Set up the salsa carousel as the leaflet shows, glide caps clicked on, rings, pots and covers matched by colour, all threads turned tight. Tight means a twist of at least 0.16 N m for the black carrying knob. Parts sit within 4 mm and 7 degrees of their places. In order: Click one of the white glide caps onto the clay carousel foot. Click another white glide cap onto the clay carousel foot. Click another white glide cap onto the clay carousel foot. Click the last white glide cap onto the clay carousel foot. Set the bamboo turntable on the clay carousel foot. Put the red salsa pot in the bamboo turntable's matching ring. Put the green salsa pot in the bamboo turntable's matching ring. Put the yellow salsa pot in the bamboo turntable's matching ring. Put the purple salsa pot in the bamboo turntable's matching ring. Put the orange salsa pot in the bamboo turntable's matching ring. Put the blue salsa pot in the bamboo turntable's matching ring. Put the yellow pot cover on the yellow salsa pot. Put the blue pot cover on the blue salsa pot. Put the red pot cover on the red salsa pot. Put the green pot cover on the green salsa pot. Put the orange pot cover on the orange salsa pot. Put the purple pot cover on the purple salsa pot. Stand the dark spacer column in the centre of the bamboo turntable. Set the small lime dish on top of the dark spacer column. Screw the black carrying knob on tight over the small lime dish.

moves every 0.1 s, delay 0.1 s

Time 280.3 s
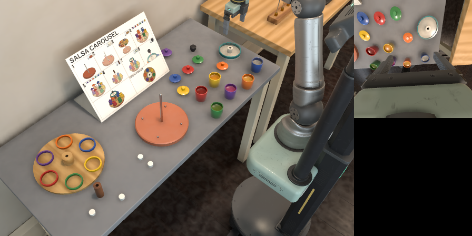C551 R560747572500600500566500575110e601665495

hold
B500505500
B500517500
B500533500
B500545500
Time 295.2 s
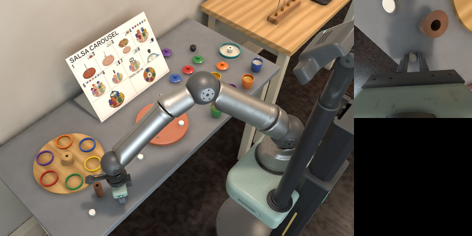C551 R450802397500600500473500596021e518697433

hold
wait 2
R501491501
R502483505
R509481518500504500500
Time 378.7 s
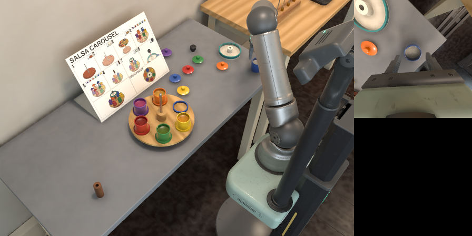C551 R593785566500600500600500501068e567681492

hold
hold
R500507500
R500514500
R500520500
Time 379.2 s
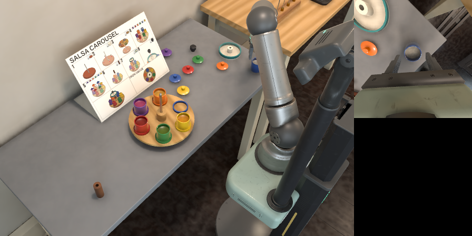C551 R592787566500600500600500502068e567682493

R500522500
R500518500
R500511500
hold
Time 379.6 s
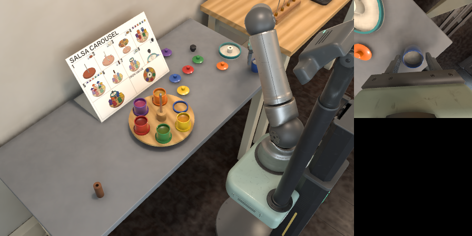C551 R593795566500600500600500502068e566685497

R500501500
R500500500500500500473
hold
hold
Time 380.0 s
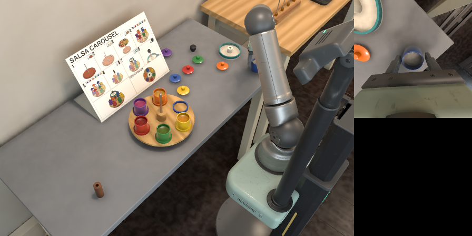C551 R592796566500600500600500502052e566685497

hold
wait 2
R499490499e497497495
R495481496500499501500
R483480487500495500500
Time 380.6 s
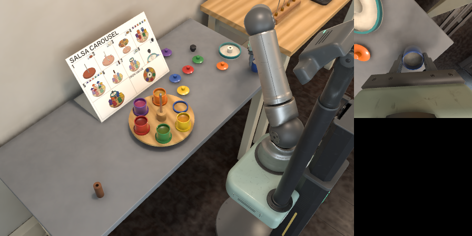C551 R592793566500600500600500502052e566683494

R472485478500491500500
R464488472500488500500
R461490469499487500500
R459491468499487500500
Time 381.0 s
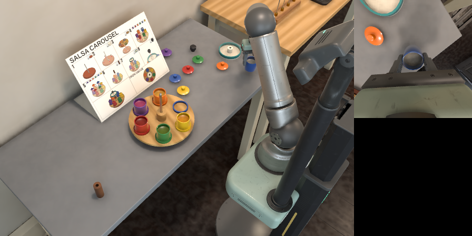C551 R579787555500600500599500517052e563675481

R459492468500487500500
R459492468500487500500
R458492468500487500500e497489471
R459491468499488500500
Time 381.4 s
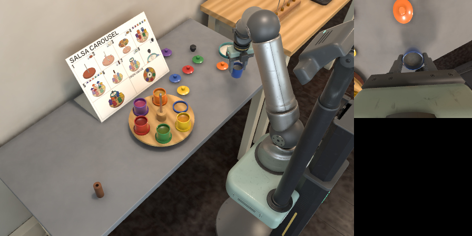C551 R559783539500600501592500538052e563669467

R459491468499488500500
R459492468500487500500
R459492467500487500500
R459491468500487501500
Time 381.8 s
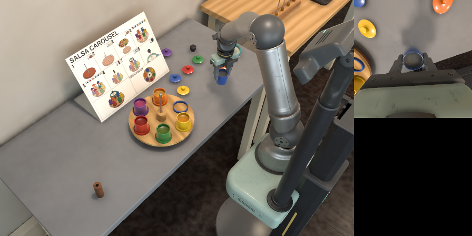C551 R543780526500600501584499554052e564665457

R459492469499487501500
R459492468499487500500
R459492468500487500500
R459491468500487500500
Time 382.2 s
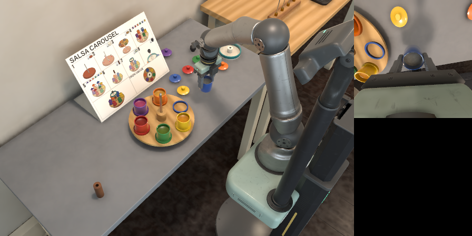C551 R524776512500600500572500569052e565664450

R459492469500487500500
R462493470500487500500
R466496474500488501500
R477506482499493500500
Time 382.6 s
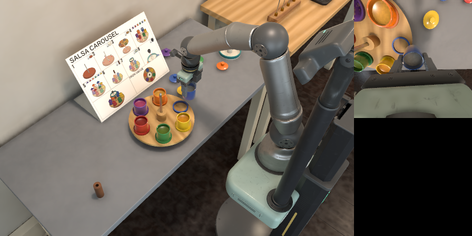C551 R507773498500600501557499582052e562664446

R488513491500498500500e486506497
R496510497
hold
hold
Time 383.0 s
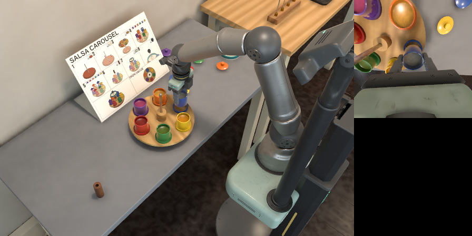C551 R502777494500600501553499585052e558666446

hold
hold
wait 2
R499506500
R499512500
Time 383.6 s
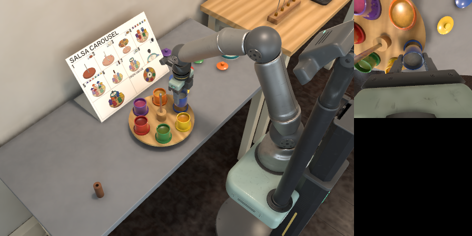C551 R502777494500600501553500585052e558666446

R500514501
R501513500
R500511500
R500508500
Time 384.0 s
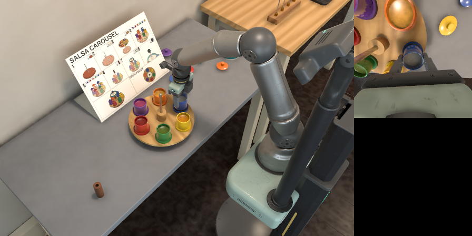C551 R502783494500600501553499585052e554667447

R500504500
R500501500
hold
hold
R500501500500500500516
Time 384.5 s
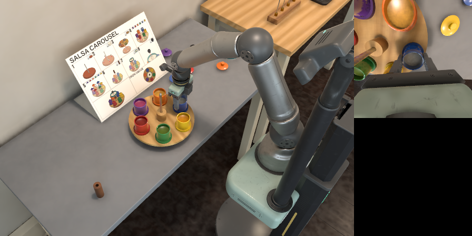C551 R502785494500600501553499585052e554668447

hold
hold
hold
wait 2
R500490500
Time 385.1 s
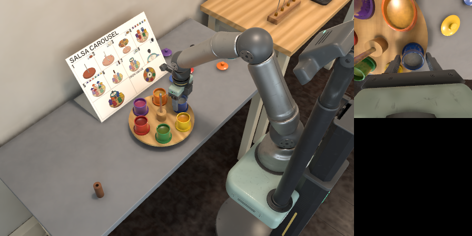C551 R502785494500600501553499585068e553668447

R500479501
R501466504
R501460511500502500500
R502473527499506500500
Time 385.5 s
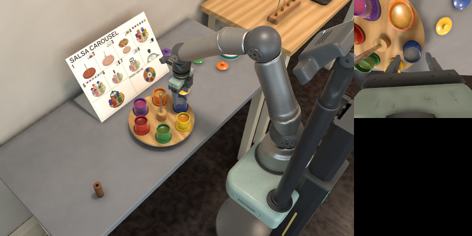C551 R503771497500600501555500584068e561665446

R504495541499508500500
R504516545500509500500
R504529540500508500468
R504536538500508500500
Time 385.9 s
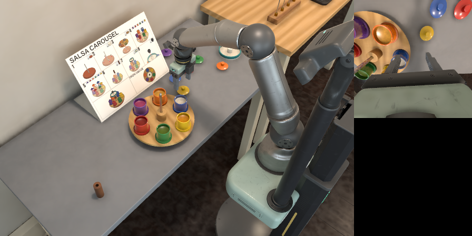C551 R504776515500600500565500576054e552670454

R504535537500508500500e472522524
R503527529500506500500
R501518519501503500500
R502509509501502500500
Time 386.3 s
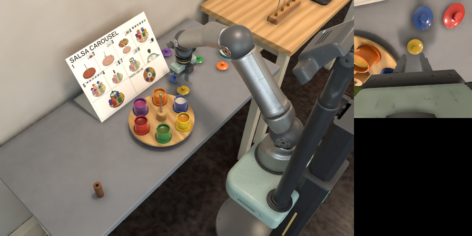C551 R505788528500600500571500570036e542678463

hold
R500500500
hold
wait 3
R500507500
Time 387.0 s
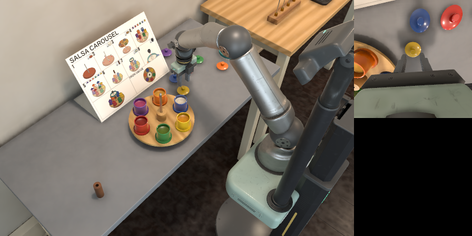C551 R506789528500600500572500570036e542678464

R500514500
R500519500
R500519500
R500515500
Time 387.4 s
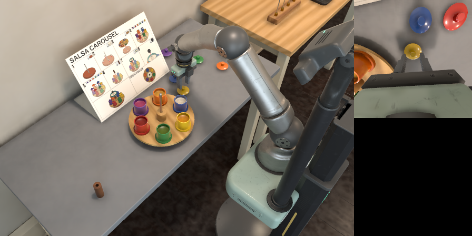C551 R506795528500600500572500570036e539681466

R500510500
hold
hold
R500500500500500501464
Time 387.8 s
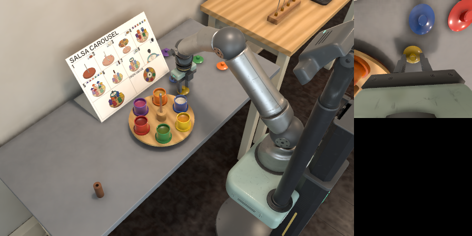C551 R506799528500600500572500570036e538682467

hold
hold
hold
hold
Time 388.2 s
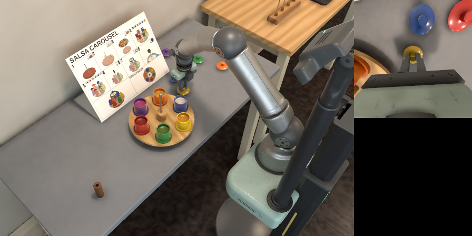C551 R506799528500600500572500570016e539682467

hold
R500491499
R500481497
R499469490500498500500
R499460482500496499500
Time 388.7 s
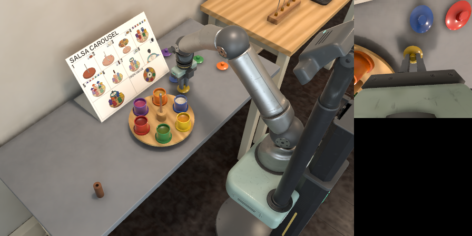C551 R505791526499600500571501571016e542678464

R500457476500495500500
R500459473500494500500
R500463467500494500500
R499469461500493499500
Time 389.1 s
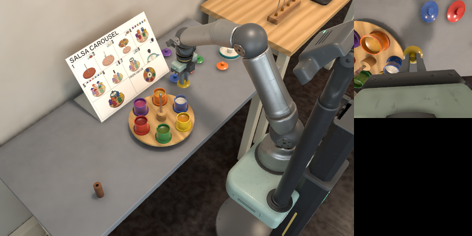C551 R505773514499600500565500576016e555668453

R499479457499491499500
R499488454499489500500
R499496451500488500500
R499501449500488500500
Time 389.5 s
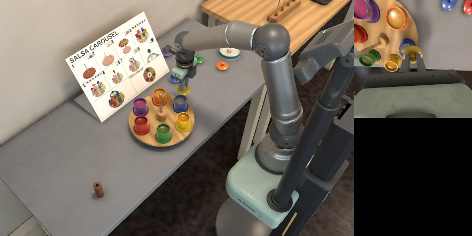C551 R505766494500600501552500586016e567662445

R499503450499489500500
R500503453499490500500
R499503463499492500500
R499502476500494500500
